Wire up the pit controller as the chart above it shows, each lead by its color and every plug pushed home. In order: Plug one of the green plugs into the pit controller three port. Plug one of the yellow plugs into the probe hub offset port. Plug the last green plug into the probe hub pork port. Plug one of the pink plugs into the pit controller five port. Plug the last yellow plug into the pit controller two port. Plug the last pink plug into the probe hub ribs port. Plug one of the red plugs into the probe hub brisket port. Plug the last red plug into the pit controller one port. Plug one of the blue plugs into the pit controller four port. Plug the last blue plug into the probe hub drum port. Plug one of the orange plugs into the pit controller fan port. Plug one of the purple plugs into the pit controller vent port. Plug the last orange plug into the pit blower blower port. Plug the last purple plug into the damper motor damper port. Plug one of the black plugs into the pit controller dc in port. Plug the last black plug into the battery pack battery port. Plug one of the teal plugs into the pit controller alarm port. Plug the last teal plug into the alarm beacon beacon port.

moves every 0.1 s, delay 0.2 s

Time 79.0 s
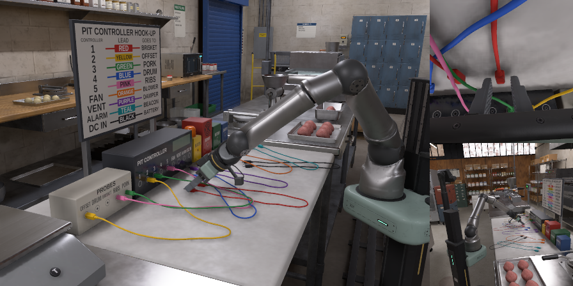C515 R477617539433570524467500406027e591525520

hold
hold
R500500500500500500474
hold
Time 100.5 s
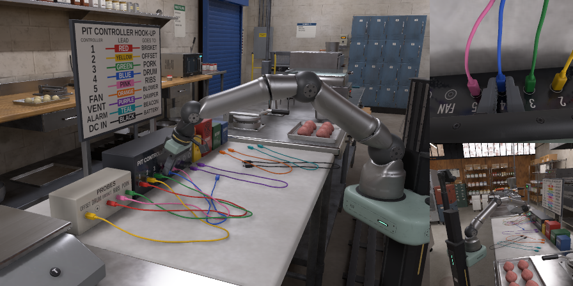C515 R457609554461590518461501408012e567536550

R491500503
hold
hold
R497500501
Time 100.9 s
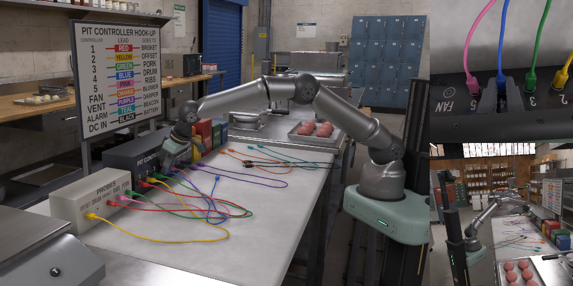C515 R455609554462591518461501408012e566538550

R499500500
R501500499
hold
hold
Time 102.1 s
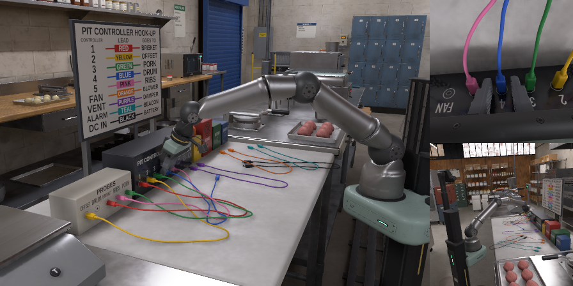C515 R456609554460590517461500408027e567536550

R517485501503510501500
R518490503504514502500
R517496505505516502500
R516499506505516502500
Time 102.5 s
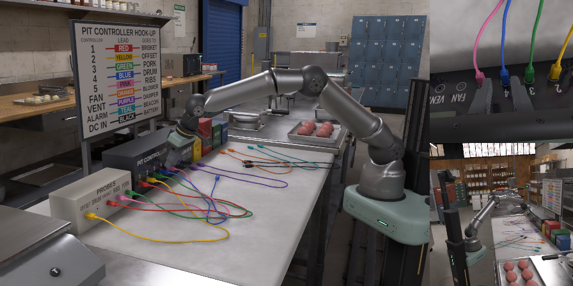C515 R461602553460589522454501411027e572530547

R516500506505516503500
R517499506505516503500
R517499505505516502500
R517500506505516502500
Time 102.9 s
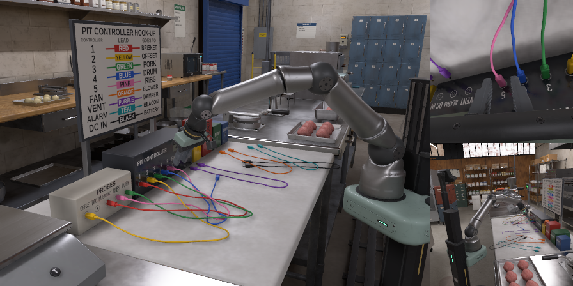C515 R468601556464585538434505425027e577528539

R517501505505516503500
R517501505505516503500
R518502505505516502500
R518503505505516502500
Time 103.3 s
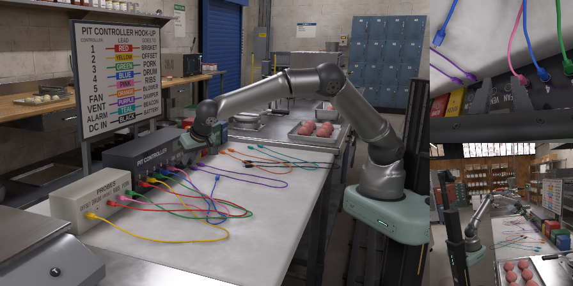C515 R476600558472581552417506444027e580528531

R518503504505517502500
R518503504505517502500
R518504504505516503500
R519506504505516503500
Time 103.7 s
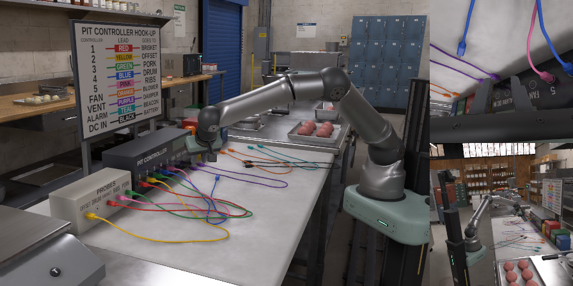C515 R484602560483576563406506468027e580531525

R519506504505516502500
R519507504505516502500
R519507503504515502500
R515506503504513502500
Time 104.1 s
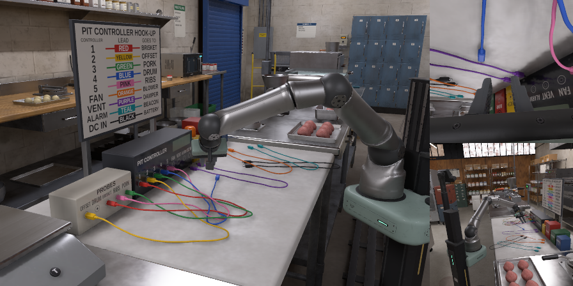C515 R492604562497570571400504492027e580535520

R511505502503510501500
R506503500
hold
hold
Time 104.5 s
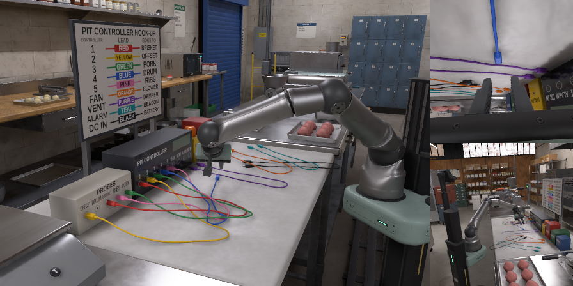C515 R499607563510566574401501512027e579539518

hold
R500511503500501501500
R500521506e494507501
R499523506e493508501
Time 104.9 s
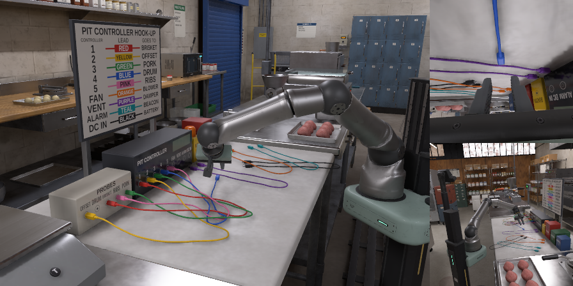C515 R500607563510566574401500513027e579539517

R500518505501500500500e494508500
R500513503
R500508502
hold
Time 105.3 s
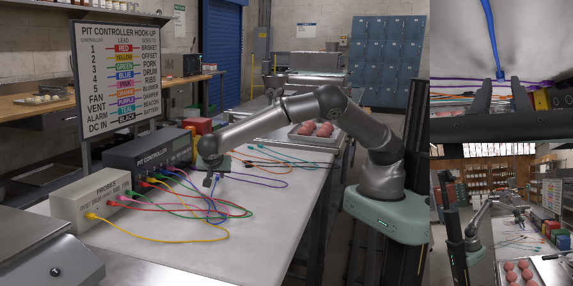C515 R500616566511565575401500514027e577542517

hold
R500500500500501500473
hold
hold
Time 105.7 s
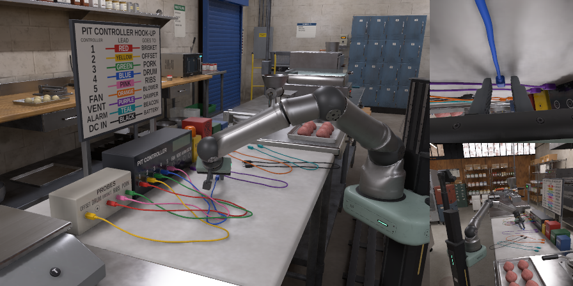C515 R500618566511565575401500514027e576543517

hold
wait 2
R497493497498496502500
R494486494497492505500
R492480491496489507500
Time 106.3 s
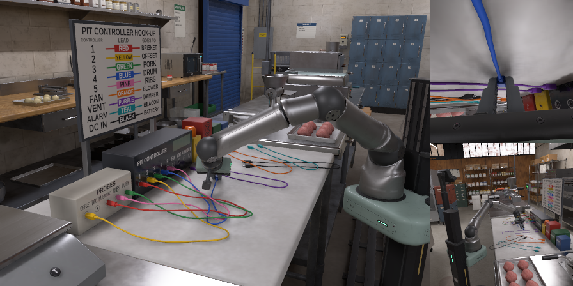C515 R499617566510566575401500514012e576544517

R489477489496487508500
R487477486496486509500
R485480482495486509500
R482483478495486509500
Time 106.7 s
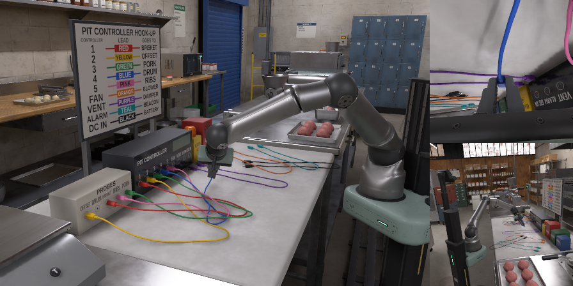C515 R495608562490570571401489497012e584534517

R480487473495486509500
R476493467495486509500
R473497462495486509500
R471499460495485509500
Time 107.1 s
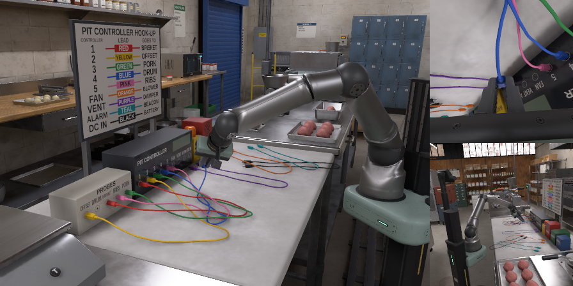C515 R487602551466572560406474477012e591527518

R471500460495485509500
R472500459495486509500
R472499458495486509500
R472499459495486509500
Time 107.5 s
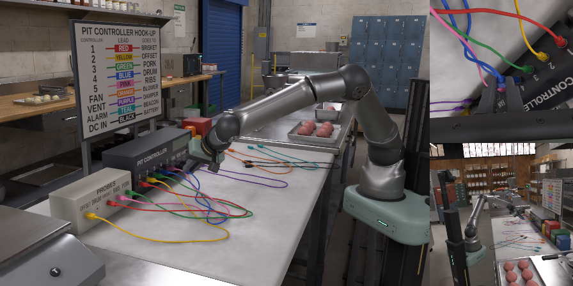C515 R474601533444570545418460460012e591528516

R472499459495485510500
R472498459495485510500
R472498459495486509500
R472499459495486509500
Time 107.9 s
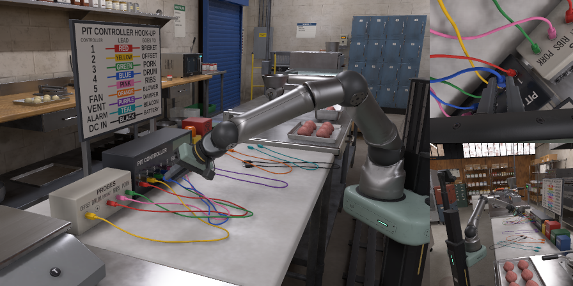C515 R461601515427563526435446447012e589532513

R473499458495485509500
R474498459495486509500
R473499459495486509500
R472505459495487508500
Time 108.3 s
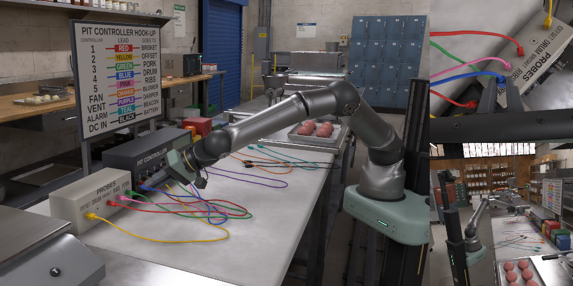C515 R449600496416554505455435439012e583539512

R472511463496490506500
R475516473498494504500
R479518485
R481514495
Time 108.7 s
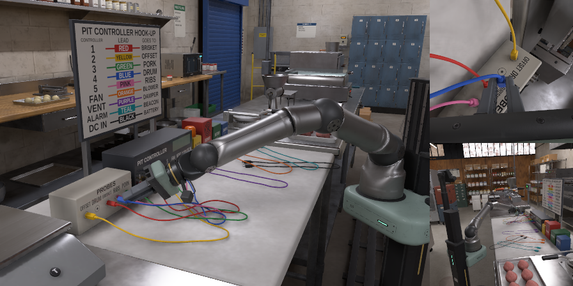C515 R437603479411545487472427437012e574552514

R483508501
R490503503
hold
hold
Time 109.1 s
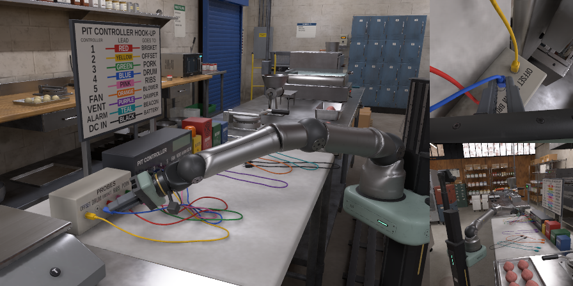C515 R430608477411544486473427437012e565566517

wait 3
R499501501
R497502502501501500500
R495502503
R495500503
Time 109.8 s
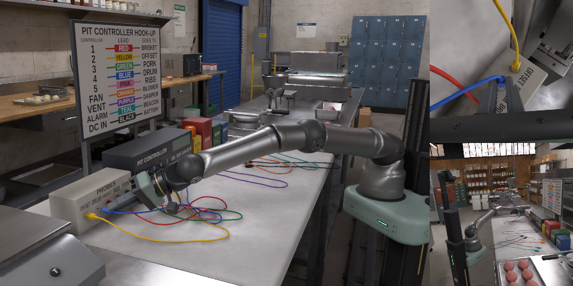C515 R429608477411544486474427437012e565568518

R495499502
R495500501
R494500503
R494499504
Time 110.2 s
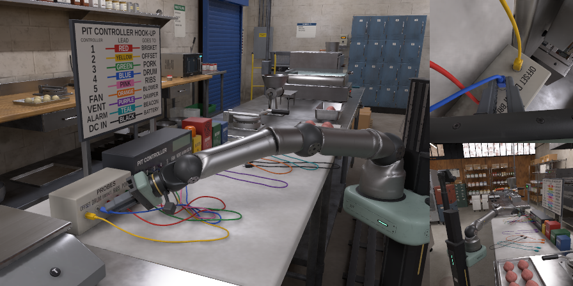C515 R428608478411544487473427437012e563571520

R493499505
R494499505
R493500507
R492500508
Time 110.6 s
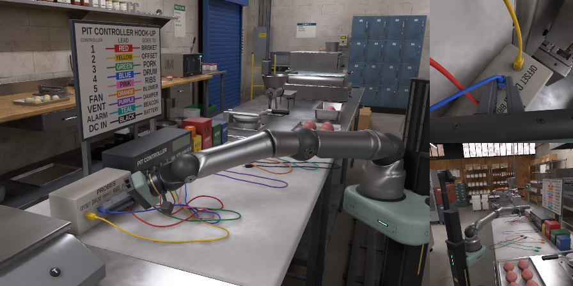C515 R426608479411545487473427437012e561575522

R492500508
hold
R496500505
R497500503
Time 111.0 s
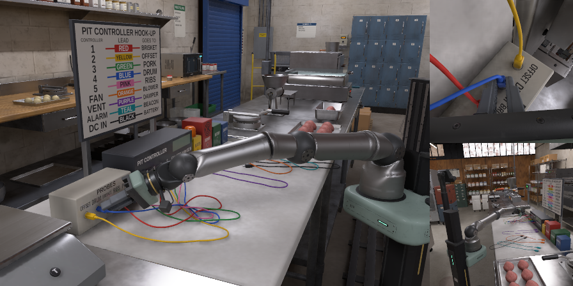C515 R425608479412545486473427437012e559578523

R498500502
R499500500
R500500500
R500500500
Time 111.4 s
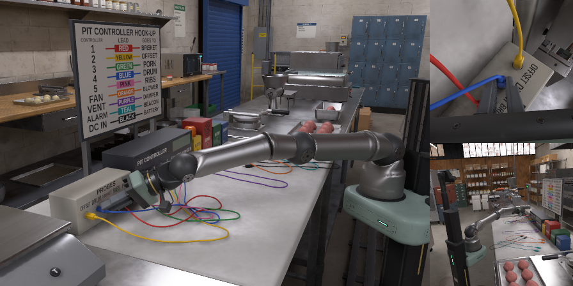C515 R425608479412545486473427437012e560578523

hold
hold
R500500500500501500510
R500500500500501500504
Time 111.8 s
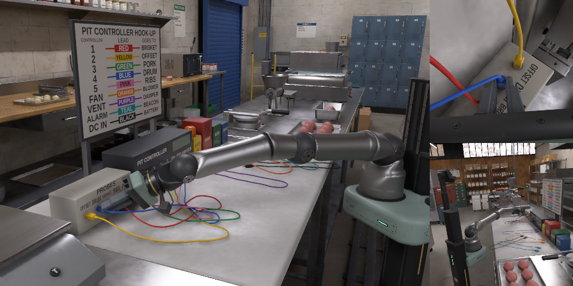C515 R425608479411544487473427437012e560577523

hold
hold
R504497499
R513493500
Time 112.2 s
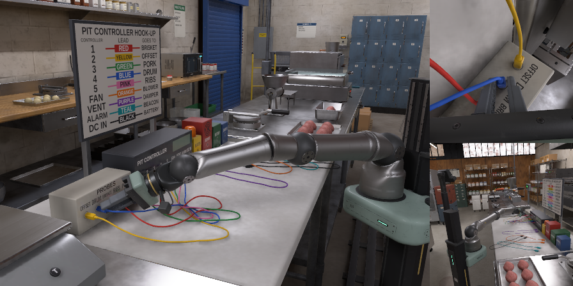C515 R425608479411544488473427437016e560578522

R523484504
R531476509
R533477520501501497511
R529486535503501495500
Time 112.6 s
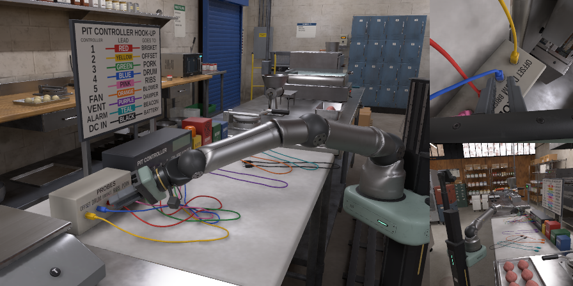C515 R432603480411544488473427437016e566563518

R524495546504502493500
R523500550504502492500
R521502551504502492500
R520503552504503492500
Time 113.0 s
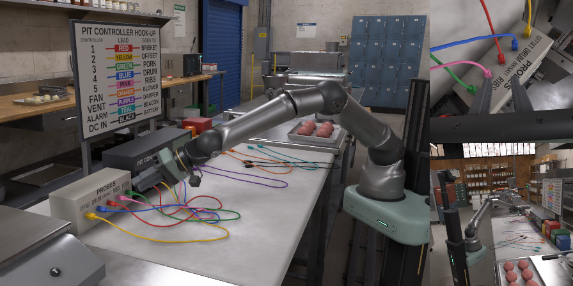C515 R445598496414550491467432435027e577540520

R520503551504503492500e506473535
R521503551504502492500e505475537
R520502552504502492500
R521502550504502492500
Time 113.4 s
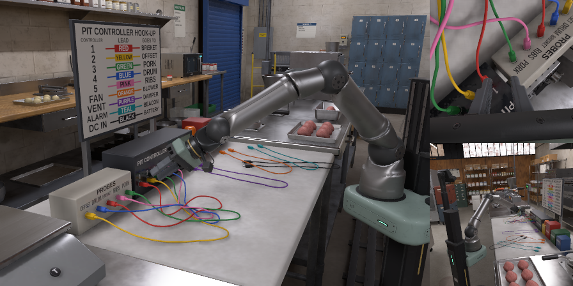C515 R454598519420560497457440433027e581526533

R521501551503502492500
R521501551503502492500
R520502552504502492500
R520502551504502493500
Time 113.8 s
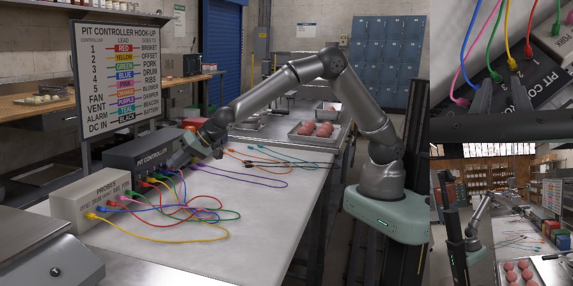C515 R463599542428569503449449431027e585517548

R521501551503503493500
R521501550503503492500
R521501551504502492500
R521501551504502492500
